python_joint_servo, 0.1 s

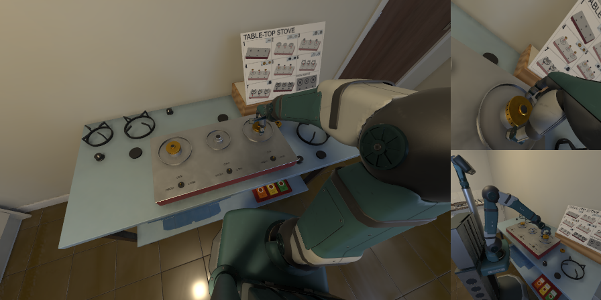R joints -11 4 130 9 0, 507 102 116, 1 0 -100, 98 19 1, 46, tips 15 5 125, 15 89 126, 6 43 67. Torso joints 479. Base. Camera 9 183 658, 54 8 -84, 14 -99 0
arm.servo_j([-0.191, 0.063, 2.261, 0.164, -0.001])
arm.gripper.move(0.046)
arm.move_thumb(0.015, 0.005, 0.125)
arm.move_index(0.015, 0.089, 0.126)
arm.move_middle(0.006, 0.043, 0.067)
torso.move(0.479)
base.move(0.000, 0.000, 0.000)

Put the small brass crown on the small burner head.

arm.servo_j([-0.189, 0.059, 2.259, 0.170, -0.002])
arm.gripper.move(0.047)
arm.move_thumb(0.015, 0.004, 0.125)
arm.move_middle(0.006, 0.043, 0.073)
